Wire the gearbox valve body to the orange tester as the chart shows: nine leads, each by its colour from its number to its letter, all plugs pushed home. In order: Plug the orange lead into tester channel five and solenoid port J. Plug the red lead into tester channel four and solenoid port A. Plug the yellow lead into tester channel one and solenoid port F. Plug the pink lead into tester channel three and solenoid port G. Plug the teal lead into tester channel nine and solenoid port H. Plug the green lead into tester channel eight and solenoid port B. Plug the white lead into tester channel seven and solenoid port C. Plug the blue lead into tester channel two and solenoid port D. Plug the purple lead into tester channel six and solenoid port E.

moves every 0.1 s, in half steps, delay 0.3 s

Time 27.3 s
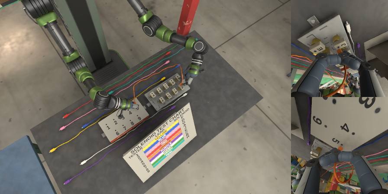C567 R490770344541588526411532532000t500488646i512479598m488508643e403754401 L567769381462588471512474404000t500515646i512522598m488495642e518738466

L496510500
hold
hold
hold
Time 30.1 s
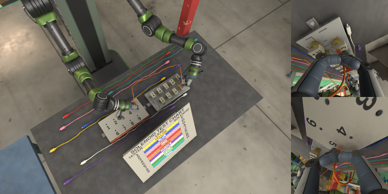C567 R489774344545585528412535533000t500486646i512479598m488506642e401755402 L567771381465590473512475404000t500513646i512522598m488493641e517738466

Rt500516494
Rt500520492
hold
hold
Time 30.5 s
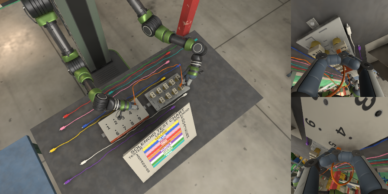C567 R489774344544585529412534533000t500483647i512479598m488504641e401755402 L567771381465590473512475404000t500513646i512522598m488492641e517738466

Rt500505498 Lt500506500m500495500
Rt500507497 Lt500511499m500492499
Rt500510496 Lm500493499
Rt500515495 L496500500t500509499m500490500
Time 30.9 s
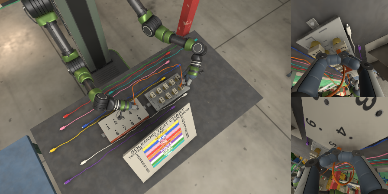C567 R489774344544585529412534533000t500485646i512479598m488505642e401755402 L567771381465590473512475404000t500513646i512522598m488492641e517738466

Rt500518493 Lt500501500m500493504
Rt500520492 Lt500497501m500499503
Lt500495501m500503503
Lm500502503
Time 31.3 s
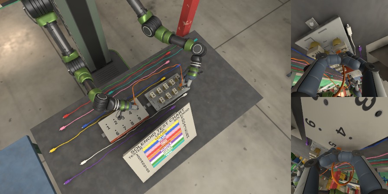C567 R489774344544585529412534533000t500484646i512479598m488504641e401755403 L566772380465590473512476404003t500523645i512522598m488485640e517738466

Lm500500503
hold
hold
hold
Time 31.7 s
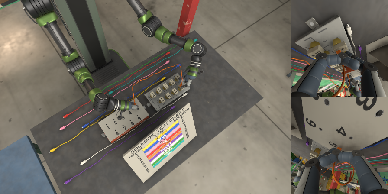C567 R489774344544585529412534533000t500485646i512479598m488505642e401755402 L566772380465590473512476404000t500520646i512522598m488483645e516738466

Rt500489500m500511502
Rt500489498m500510501
hold
Rt500494499m500512502
Rt500502501m500506503
Rt500505501m500502503
